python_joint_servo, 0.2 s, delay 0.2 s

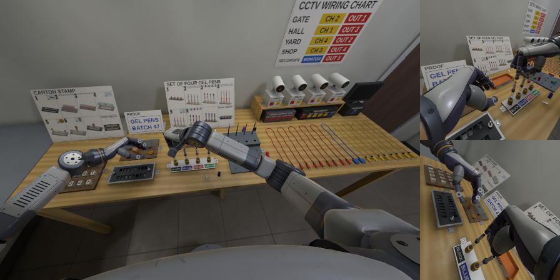R joints 45 13 -59 99 32 -58 24, 541 119 156, 14 26 -96, 68 67 28, 0, tips 21 44 80, 17 47 124, 6 43 75, -10 40 66, -22 38 60. L joints 15 60 -26 99 118 -35 -19, 532 241 154, 3 -73 -68, -92 25 -30, 24, tips 15 -27 124, 21 -66 126, 4 -66 126, -12 -67 122, -27 -69 109. Torso joints 726. Base. Head -7 49. Camera 128 -9 655, 66 -8 -75, -12 -99 0
right.servo_j([0.788, 0.228, -1.024, 1.730, 0.556, -1.018, 0.418])
right.gripper.move(0.000)
right.move_thumb(0.021, 0.044, 0.080)
right.move_index(0.017, 0.047, 0.124)
right.move_middle(0.006, 0.043, 0.075)
right.move_ring(-0.010, 0.040, 0.066)
right.move_little(-0.022, 0.038, 0.060)
left.servo_j([0.254, 1.047, -0.461, 1.724, 2.056, -0.605, -0.338])
left.gripper.move(0.024)
left.move_thumb(0.015, -0.027, 0.124)
left.move_index(0.021, -0.066, 0.126)
left.move_middle(0.004, -0.066, 0.126)
left.move_ring(-0.012, -0.067, 0.122)
left.move_little(-0.027, -0.069, 0.109)
torso.move(0.726)
base.move(0.000, 0.000, 0.000)
head.move(-0.120, 0.849)

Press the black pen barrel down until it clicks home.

right.servo_j([0.765, 0.228, -1.033, 1.705, 0.540, -0.980, 0.407])
right.move_thumb(0.022, 0.045, 0.080)
right.move_index(0.017, 0.048, 0.125)
left.servo_j([0.255, 1.046, -0.462, 1.723, 2.056, -0.606, -0.339])
left.move_middle(0.004, -0.066, 0.125)
